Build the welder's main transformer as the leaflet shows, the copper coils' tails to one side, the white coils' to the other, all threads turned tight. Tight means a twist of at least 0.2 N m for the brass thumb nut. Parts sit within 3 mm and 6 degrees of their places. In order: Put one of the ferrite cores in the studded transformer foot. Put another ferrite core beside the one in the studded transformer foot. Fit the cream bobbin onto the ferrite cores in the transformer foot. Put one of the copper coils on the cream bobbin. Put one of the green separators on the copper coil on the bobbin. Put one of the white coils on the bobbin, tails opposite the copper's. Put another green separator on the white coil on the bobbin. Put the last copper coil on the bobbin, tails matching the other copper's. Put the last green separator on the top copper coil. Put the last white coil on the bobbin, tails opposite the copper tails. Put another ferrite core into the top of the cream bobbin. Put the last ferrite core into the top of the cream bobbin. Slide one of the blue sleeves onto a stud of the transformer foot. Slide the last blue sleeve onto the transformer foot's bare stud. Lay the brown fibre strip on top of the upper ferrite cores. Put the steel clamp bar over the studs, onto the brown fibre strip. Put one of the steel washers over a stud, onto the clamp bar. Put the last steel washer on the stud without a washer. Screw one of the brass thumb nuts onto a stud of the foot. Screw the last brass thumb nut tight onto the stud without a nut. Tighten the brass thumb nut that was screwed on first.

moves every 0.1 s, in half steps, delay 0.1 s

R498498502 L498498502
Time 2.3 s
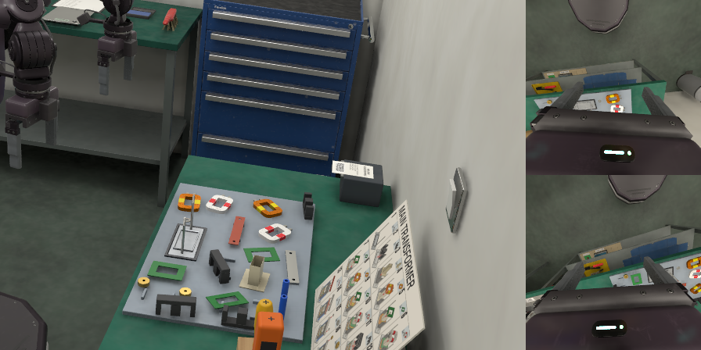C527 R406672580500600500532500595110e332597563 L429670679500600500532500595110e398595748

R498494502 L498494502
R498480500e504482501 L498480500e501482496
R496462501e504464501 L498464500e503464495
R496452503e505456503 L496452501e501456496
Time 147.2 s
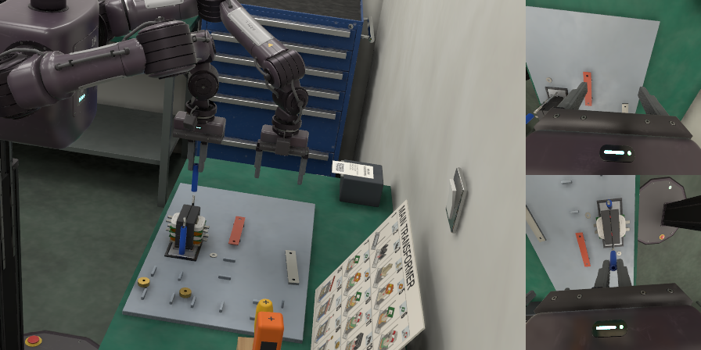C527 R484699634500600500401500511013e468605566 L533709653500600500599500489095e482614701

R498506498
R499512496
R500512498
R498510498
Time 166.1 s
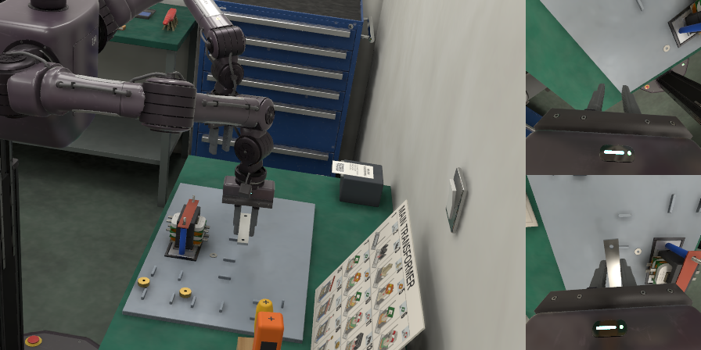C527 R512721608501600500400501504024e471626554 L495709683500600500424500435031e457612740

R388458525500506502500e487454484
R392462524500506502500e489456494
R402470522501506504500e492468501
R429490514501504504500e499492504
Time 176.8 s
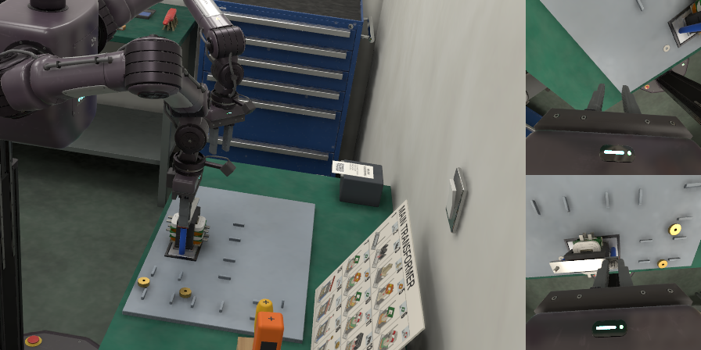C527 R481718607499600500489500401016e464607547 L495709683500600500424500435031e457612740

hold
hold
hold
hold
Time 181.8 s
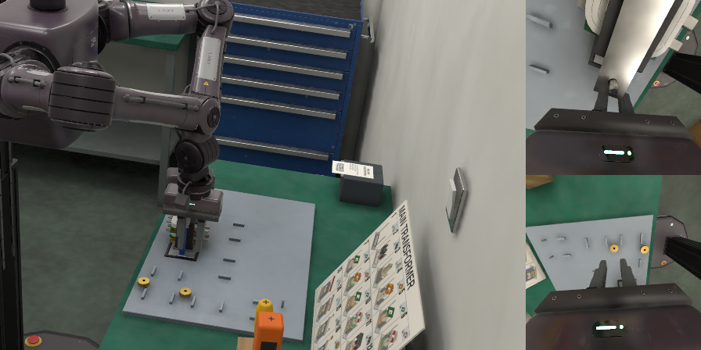C527 R487709567500600500401500511024e442611515 L480738646500600500402500482016e482628708

L501394492500506500500
L506394473500520500500
L510408458500532500500e497444466
R500500500 L512438456502532502500e502456461
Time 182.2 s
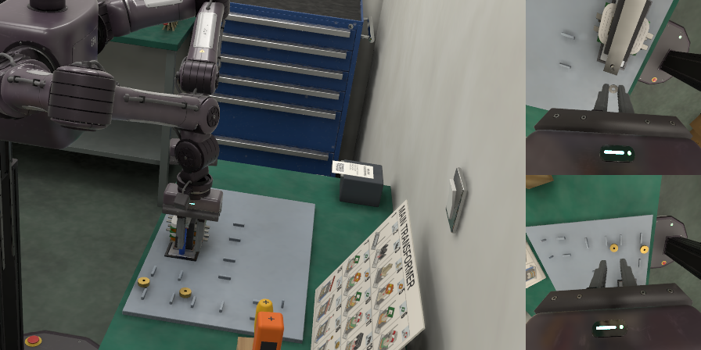C527 R486709568500600500401500511024e442611515 L481714642500600499400500493016e479613708

L508472460500526502500
L504506475500516500500
L503526490500508498500
L500522498
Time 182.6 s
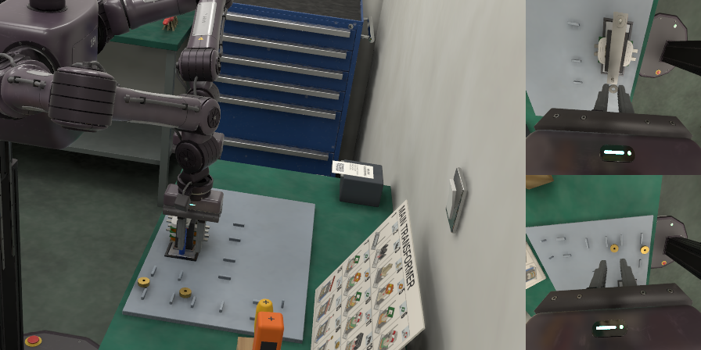C527 R487709567500600500401500511024e442611515 L483710634499600500400499509016e481611702

L498508502498502500500
L498500502
L498498502500500500500
L498500500
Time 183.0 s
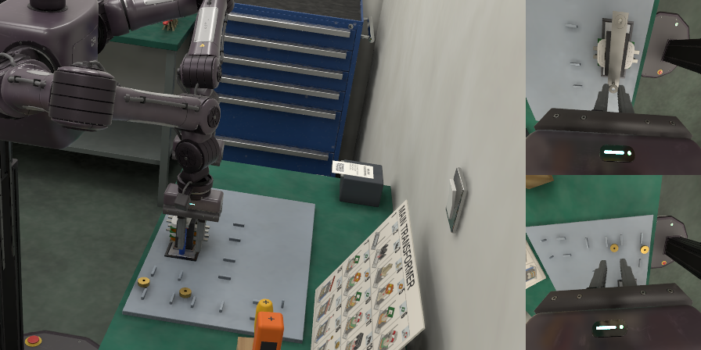C527 R487709567500600500401500511024e442611515 L484713634500600500401500511016e481612701

L498506500
L498512502
L498512502
L498510502
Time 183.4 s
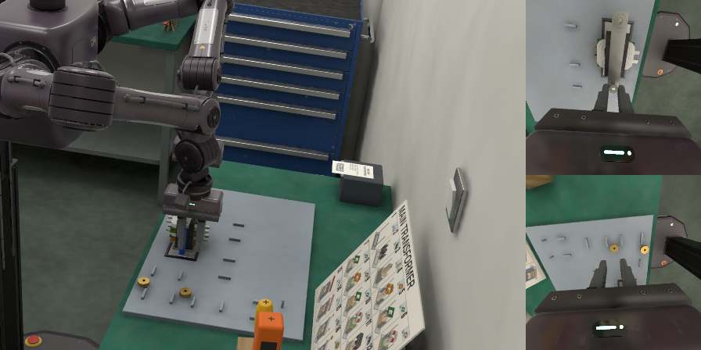C527 R487709567500600500401500511024e442611515 L484714634500600500401500511016e482613701

L498510502
L498508502
L498506502
hold
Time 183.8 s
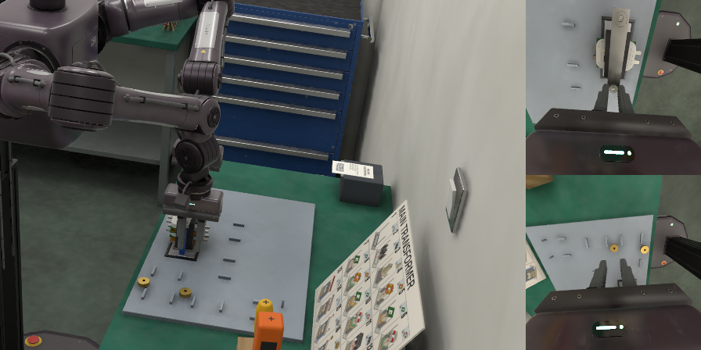C527 R487709567500600500401500511024e442611515 L484716634500600500401500511016e482615701

hold
hold
L498506500
L498512500
L498508502
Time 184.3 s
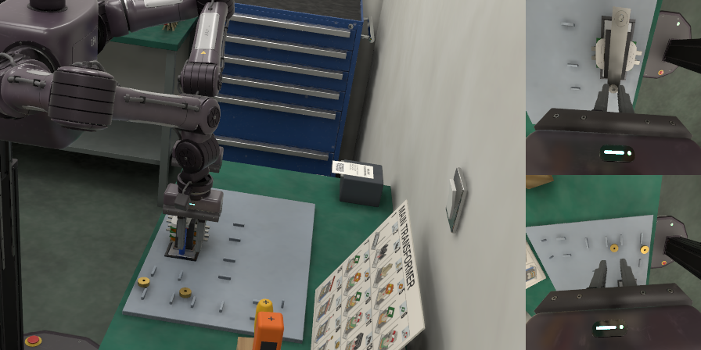C527 R487709567500600500401500511024e442611515 L484717634500600500401500511016e482615700

hold
hold
R496516503498490500512 L498500500500500500510
R496534503498476500500 L498500500500500500508
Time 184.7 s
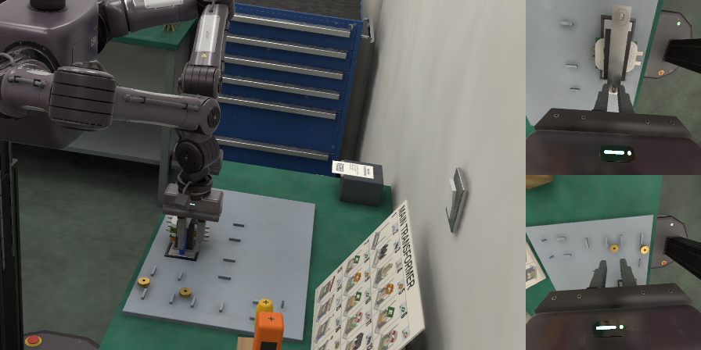C527 R487709567500600500401500511024e442611515 L484719634500600500401500511016e482616700

R499540504500454500500
R499542504500432500500e517528504
R499540504500418500500e514526502
R498534502500414500500e510522501 L498494502
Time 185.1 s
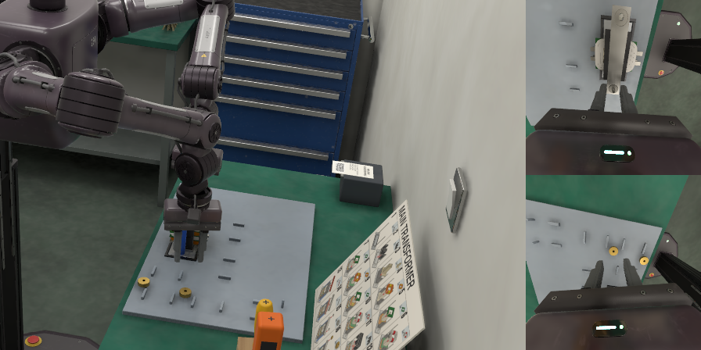C527 R486718568500600500403500476036e445615517 L484719634499600500401499511024e483616700

R499530504500412498500e510522503 L498472502500498500500
R497530505500410500500e511512504 L499450504500494500500
R497528505500412500500e511518504 L502450512500478500500
R497526507500418500500e508530501 L509462523500458500500
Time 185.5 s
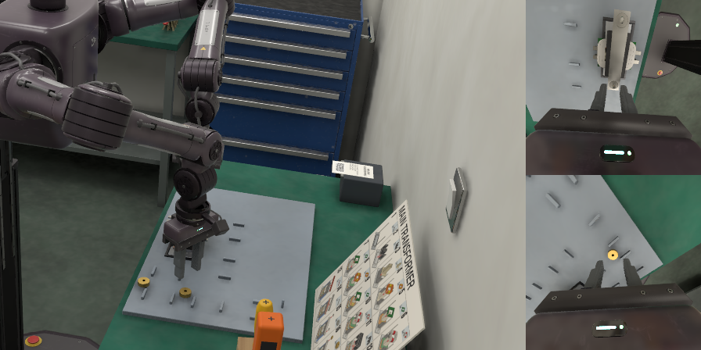C527 R486726568500600500439500421036e448619517 L484713634499600500400499509024e481613701

R497524505500434500500e506534499 L515478534500436500500
R498520502500454500500 L518490542500420500500e487496536
R498510502500476498500 L519498546500412500500e485490533
L521500545500410500500e485500537
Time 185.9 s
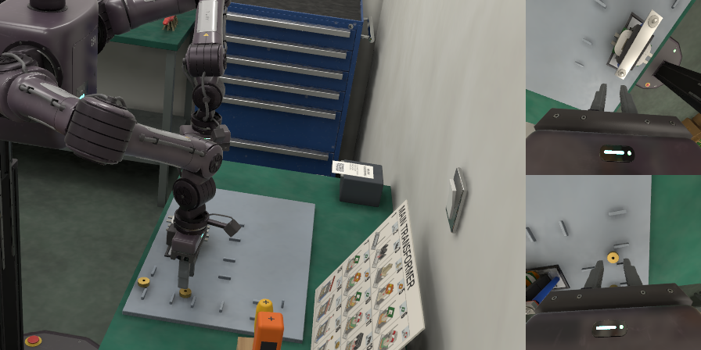C527 R486731569499600500485500401036e449625517 L487707641499600500407499463024e478611709

L521500545500410500500e487512536
R498498500500500500500 L521502545500410500500e487516536
L521502545500410500500
L519502546502410500500e484502531
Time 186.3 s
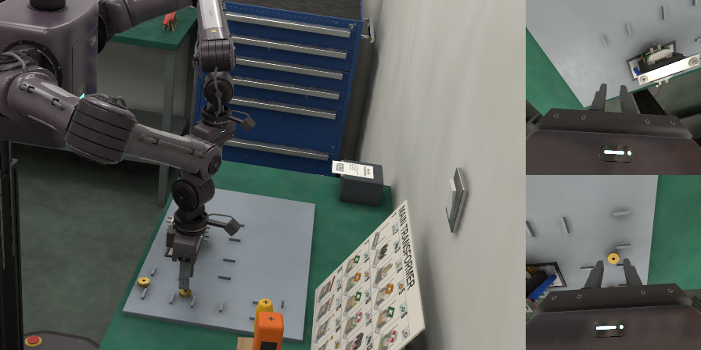C527 R486732569500600500489500401036e449624517 L492708651499600499452499412024e475612718

L519502544502410500500e485494522
L521500543500410500500e485502522
L521500545500410500500
L521502545500410500500
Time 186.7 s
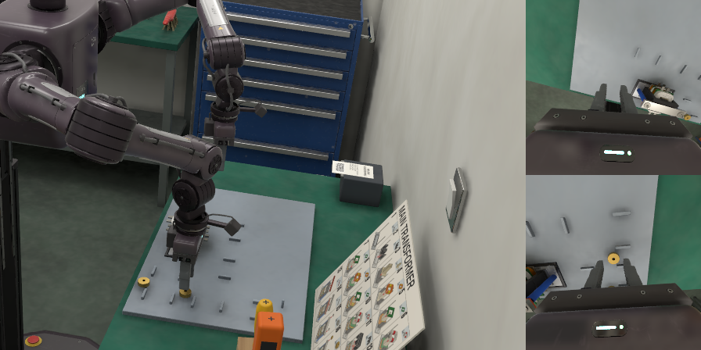C527 R486732569500600500489500401036e449624517 L497708661500600499520500402024e471613725

L519502544500410500500
L519500546502410500500
L521500543502412500500e488498514
L520502540500416500500e489488508
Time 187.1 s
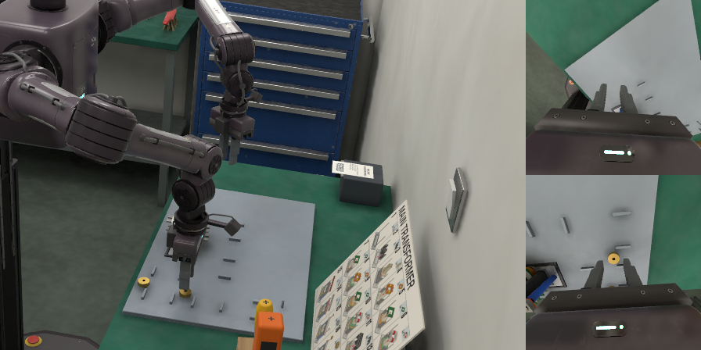C527 R486732569500600500489500401036e449624517 L502709671500600499578500438024e467617732

L515500532500430500500e491498509
L507500523502452500500e497506507
L504500514502474500500e500504502
Le502498498
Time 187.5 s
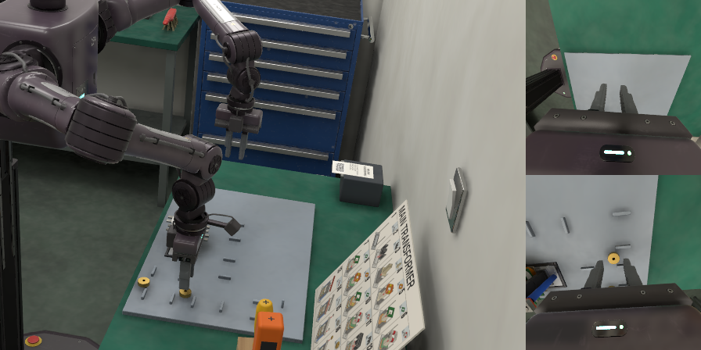C527 R486732569500600500489500401036e449624517 L506709678500600500599500488024e464617735

hold
hold
hold
hold
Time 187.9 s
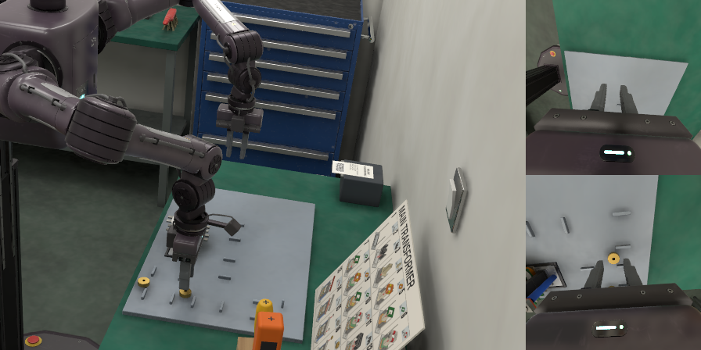C527 R486732569500600500489500401036e449625517 L506709679500600500599500489024e464616735

hold
R498500498 L498498498
hold
R498498498
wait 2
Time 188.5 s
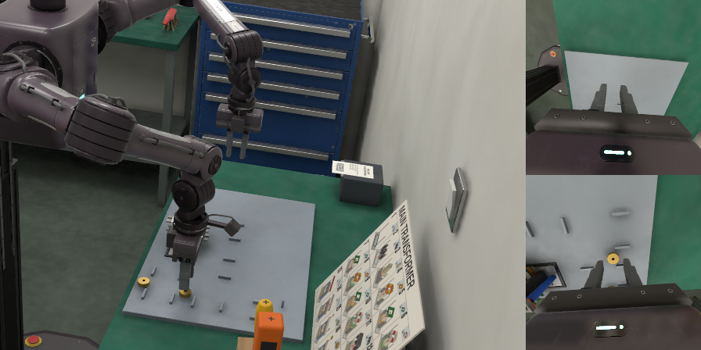C527 R486732569500600500489500401036e449625517 L506709678500600500599500489024e464616734

R498512500
R498524500
R498526498
R500522498
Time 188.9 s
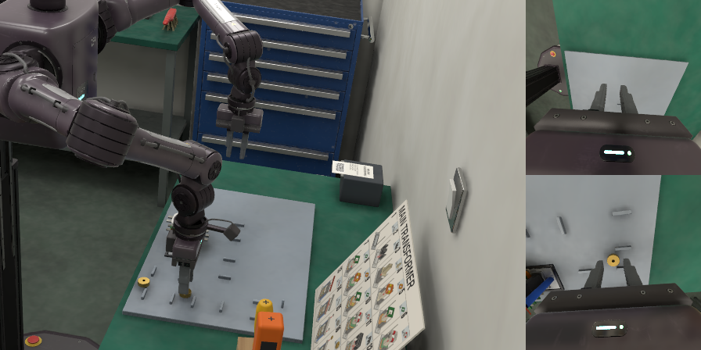C527 R486735569500600500489500401036e449626518 L506709678500600500599500489024e464616734

R498520500
R498518500
R498510500
hold
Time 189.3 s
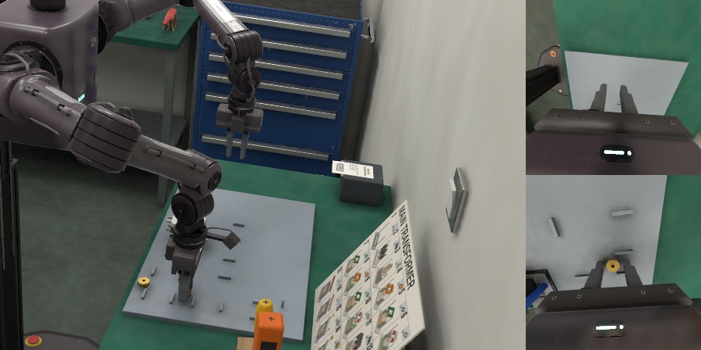C527 R486740569500600500489500401036e450629518 L506709678500600500599500489024e464616734

hold
R498498500500500500480
hold
hold
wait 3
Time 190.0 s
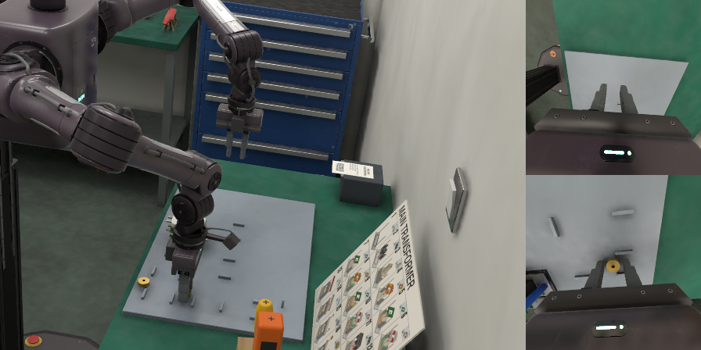C527 R486740569500600500489500401028e451629518 L506709678500600500599500489024e464616734

R498496500502498500500
R496480503502492500500
R497462508500484500500
R497456519500464500500
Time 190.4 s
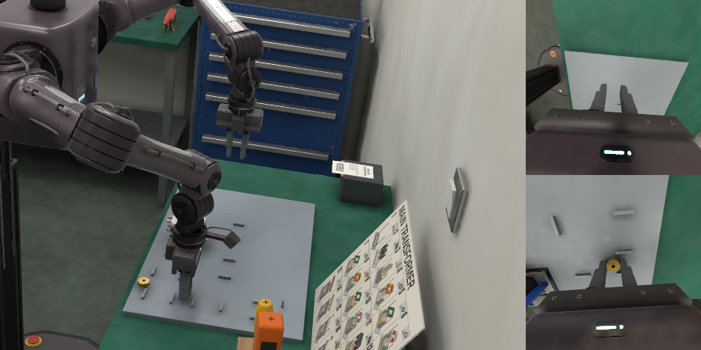C527 R486738569500600501491501400025e450628518 L506709678500600500599500489024e464616734

R494456529500442500500
R493460537500424500500e520466527
R492468540498416500500e525462535
R492470542500412500500
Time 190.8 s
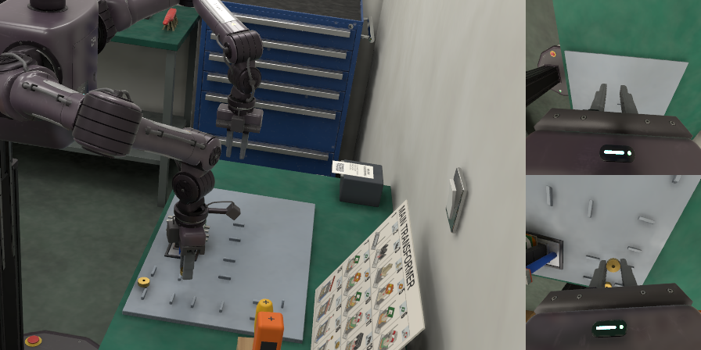C527 R485729575500600501532501405025e452621521 L506709678500600500599500489024e464616734

R492470542500412500500
R492472542500412500500
R492472542500412502500
R492470542500412502500
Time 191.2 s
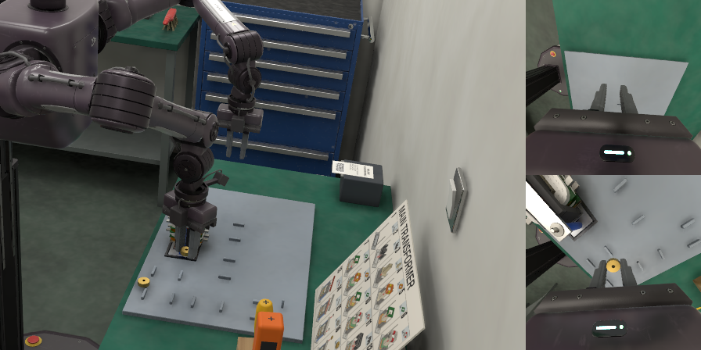C527 R484722584500600500585500447025e456615528 L506709678500600500599500489024e464616734

R492470542502412500500e514468540
R492472542502412500500e512466539
R492472542500412500500e510466539
R492472542500412500500
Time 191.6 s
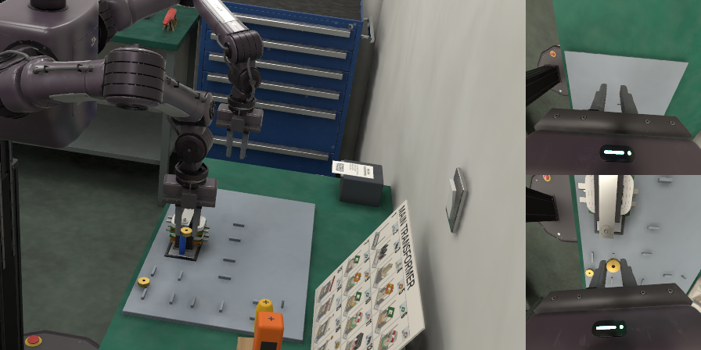C527 R483716594499600500599501512025e459607536 L506709679500600500599500489024e464616734

R492474540502412500500
R491480538502416500500
R493486535500422500500
R496498527500442500500
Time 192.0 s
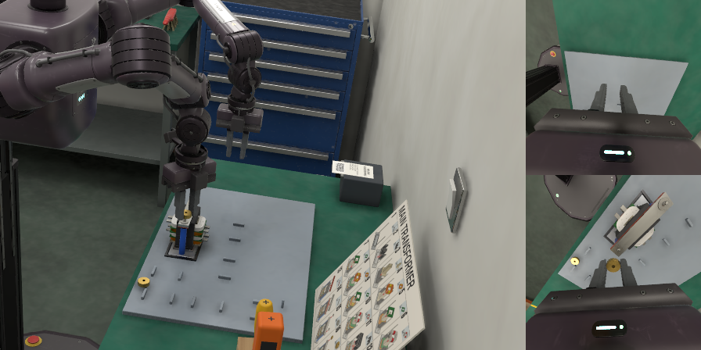C527 R481711604500600500564500576025e460600546 L506709679500600500599500489024e464616734

R496508517500464500500
R497508507502484500500
R496502501502496500500
hold
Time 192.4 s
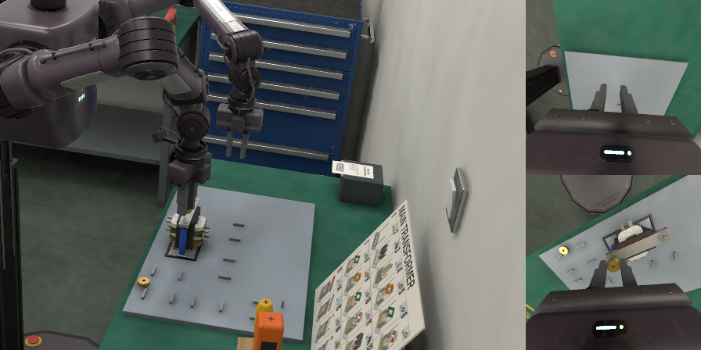C527 R481712608500600500545500589025e462600549 L506709679500600500599500489024e464616734

hold
R498506498
R498514498
R499516496
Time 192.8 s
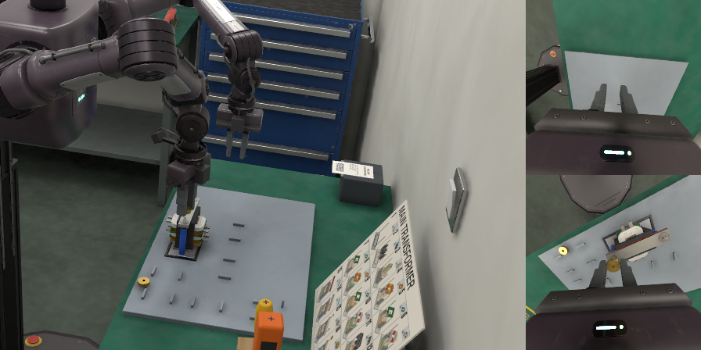C527 R481712608499600500545500590025e462600549 L506709679500600500599500489024e464616734

R499512496
R498510498
R498510498
hold
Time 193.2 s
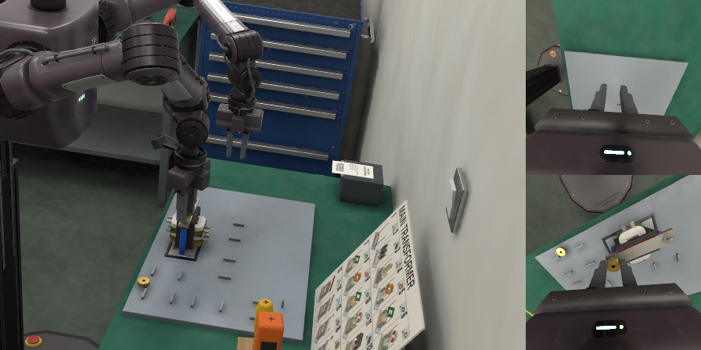C527 R481716607499600500545500590025e463602549 L506709679500600500599500489024e464616734

R498502498
hold
hold
R498502498500524500500
R498502498500554500500
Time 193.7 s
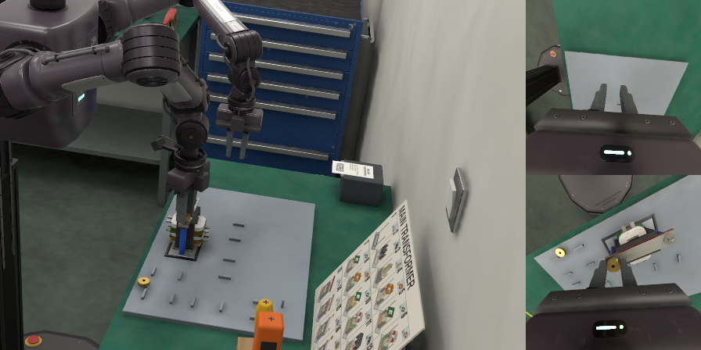C527 R481716608499600500545500589025e463603549 L506709679500600500599500489024e464616734

R498502498500578500500e505516493
R498500498500594500490
R498500498500600500500
R498500498500600500500
